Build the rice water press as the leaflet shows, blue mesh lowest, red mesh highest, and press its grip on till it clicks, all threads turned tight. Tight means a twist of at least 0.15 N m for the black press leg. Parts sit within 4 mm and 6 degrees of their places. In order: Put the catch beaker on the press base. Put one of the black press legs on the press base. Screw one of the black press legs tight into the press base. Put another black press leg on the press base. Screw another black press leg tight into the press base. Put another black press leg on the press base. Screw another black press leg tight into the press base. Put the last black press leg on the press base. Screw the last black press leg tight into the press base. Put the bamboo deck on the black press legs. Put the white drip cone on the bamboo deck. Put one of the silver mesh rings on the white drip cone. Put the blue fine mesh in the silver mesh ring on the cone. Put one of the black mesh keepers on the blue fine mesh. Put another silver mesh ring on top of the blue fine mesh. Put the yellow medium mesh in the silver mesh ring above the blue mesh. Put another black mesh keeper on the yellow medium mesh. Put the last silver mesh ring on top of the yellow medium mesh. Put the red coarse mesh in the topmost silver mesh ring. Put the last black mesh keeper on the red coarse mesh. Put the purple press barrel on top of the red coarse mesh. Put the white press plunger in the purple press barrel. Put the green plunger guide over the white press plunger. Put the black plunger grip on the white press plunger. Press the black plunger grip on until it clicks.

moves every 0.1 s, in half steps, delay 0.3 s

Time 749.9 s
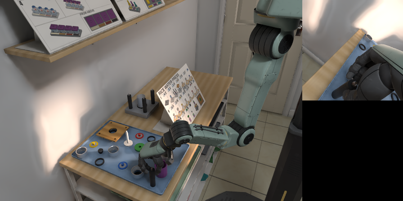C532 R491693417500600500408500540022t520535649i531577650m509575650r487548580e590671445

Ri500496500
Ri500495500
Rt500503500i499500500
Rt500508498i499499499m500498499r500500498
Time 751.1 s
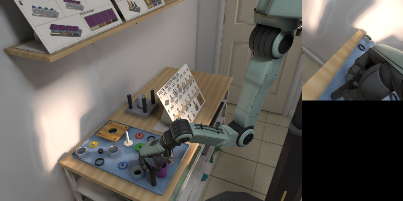C532 R491691417500600500408500540018t520536648i531571650m508574649r487549574e589671445

Rr500501497
R499494501t500510497m500495498
R493472507500502500500r500501498
R482452519500504500500
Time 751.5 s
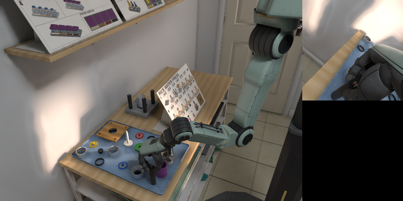C532 R491689417500600500408500540017t520536649i530571650m508573650r487550570e589670444

R465450544500506500500
R451458567501510501500
R449468584501512501500
R455478593501510501500
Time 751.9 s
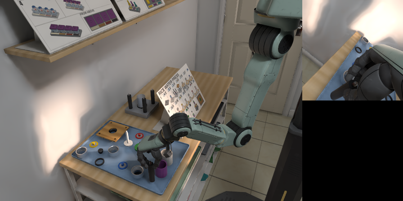C532 R489684419500600500409500541016t519536648i531570649m508573650r487551568e585670443

R463482595501508501500
R467484597501506501500
R470486599501506501500
R474484601501506501500
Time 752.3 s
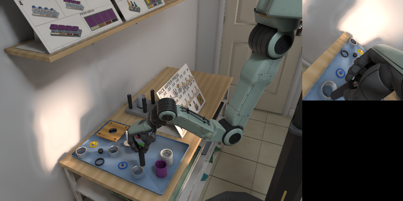C532 R478677436500600500412500548016t519536648i531570649m508573650r487551568e576668445

R479484602501506501500
R482484602501506501500
R486482603501506501500
R490482602501506501500
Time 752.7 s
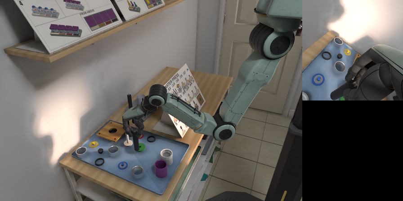C532 R472673458499600500415499552016t519536648i531570649m508573650r487551568e570666451

R490482602501506501500
R493482602501506501500
R494482603501506501500
R494482603501506501500
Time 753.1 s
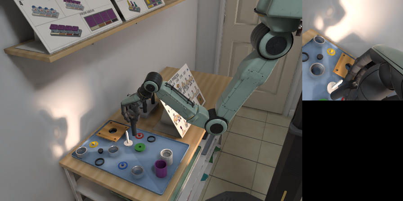C532 R468669481499600500417499556016t519536648i531570649m508573650r487551568e565664459

R496482602501506501500
R499482602500508500500
R501482605501508499500
R501482605503508500500
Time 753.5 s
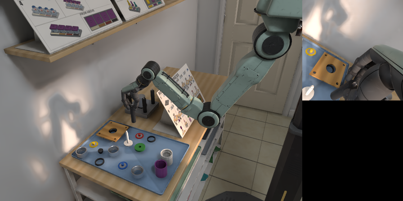C532 R466666504499600501419498559016t519536648i531570649m508573650r487551568e560660468

R501484605501510501500t500509498m500494497r500501500
R503486603500510500500
R504488602500510500500
R504490605501512501500
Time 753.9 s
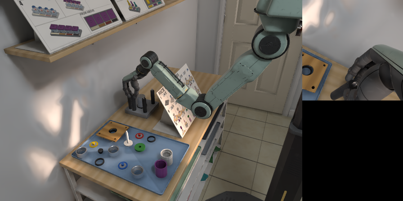C532 R466662527499600501423499564016t519536648i531570649m508573650r487551568e555655479

R504492605501514501500
R506496603501514501500
R506504603501514499500
R504514602501516499500
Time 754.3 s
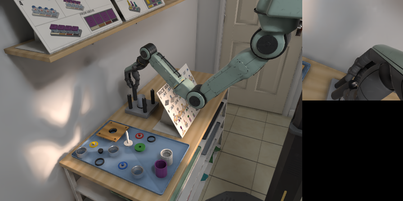C532 R467659551500600500428500570016t519536648i531570649m508573649r487552568e551648491

R504528599501518501500
R504544590501518501500
R504562571501516501500
R502576549503514500500
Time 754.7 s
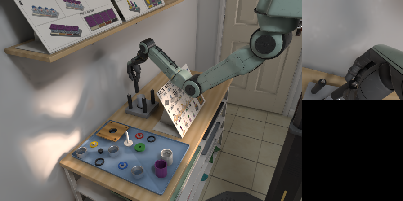C532 R468660574501600500436501577016t519536648i531570649m508573649r487552568e549639503

R500572525503508500500
R499552510
R500528500
R500510497501502501500
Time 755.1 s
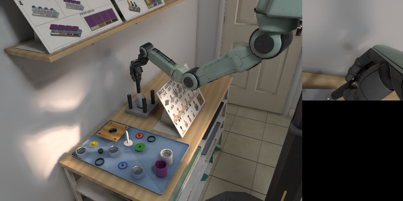C532 R469674590501600499446501584016t519536648i531570649m508573649r487552568e548634509

Rt500508499i499497500m500495499
Rt500507499i499498500m500496499
hold
Ri499497499
